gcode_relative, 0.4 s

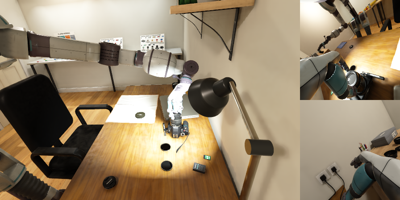R 461 -578 916, 88 32 -35, 39 -90 17, 119, tips 21 -14 152, 30 130 154, 6 130 155. L 765 237 864, -1 -13 -99, 74 67 -9, 34, tips 23 -20 153, 21 -94 155, 8 -55 78. Base. Camera 571 -462 1348, 7 88 -47, 99 -13 -9

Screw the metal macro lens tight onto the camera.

T2 G91 G1 X0.0 Y0.8 Z0.3 A0.2 B-0.5 C-5.4 S18.5
T2 M100 (thumb) -1.7 0.1 0.1
T2 M100 (index) 0.1 -0.9 -0.2
